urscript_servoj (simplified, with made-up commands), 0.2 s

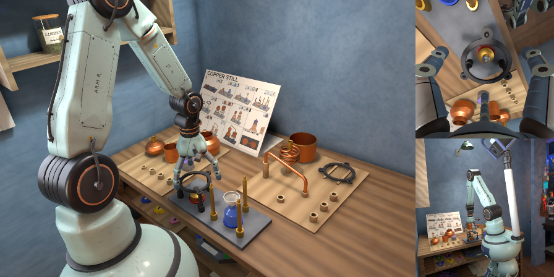R joints 79 23 131 16 26 -124, 41 -356 894, -2 1 -100, 87 50 -1, 138, tips 0 -77 147, 66 39 147, -67 38 147. Torso joints 274. Base. Camera -579 149 1472, 64 -59 -49, -71 -70 -8
servoj([1.3863, 0.3995, 2.2919, 0.2841, 0.4526, -2.1630])
rq_move(8)
set_thumb([0.000, -0.077, 0.147])
set_index([0.066, 0.039, 0.147])
set_middle([-0.067, 0.038, 0.147])
set_torso([0.274])
set_base([0.000, 0.000, 0.0000])

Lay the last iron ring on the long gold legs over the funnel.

servoj([1.4289, 0.3948, 2.1998, 0.1890, 0.5275, -2.1204])
rq_move(4)
set_thumb([0.000, -0.078, 0.147])
set_index([0.067, 0.039, 0.147])
set_middle([-0.068, 0.039, 0.147])
set_base([0.000, 0.000, -0.0002])
